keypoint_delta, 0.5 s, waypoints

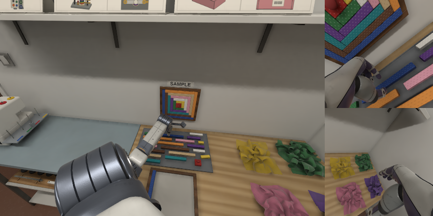R 448 217 224, 0 100 0, 86 0 52, 96, tips 15 -12 123, 21 106 124, 4 106 125, -13 107 122, -28 104 102. L 46 691 676, 0 100 3, -18 3 -98, 13, tips 15 -27 124, 15 -66 125, 6 -43 74, -10 -40 66, -21 -39 59. Base. Camera 739, 0 58 81, 100 0 0

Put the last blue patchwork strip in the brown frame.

R500500500 L501507503502501507498501499t500500500i500500500m500500499r500500500l500500500
